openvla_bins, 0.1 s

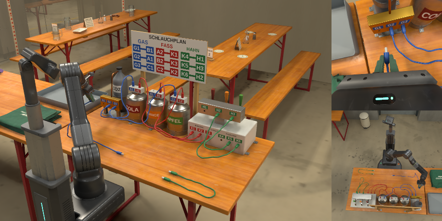R -468 -69 2314, 28 67 69, 78 26 -57, 14. Base. Camera 1099, -1 -90 -43

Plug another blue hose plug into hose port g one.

132 136 143 128 123 124 0 128 128 128
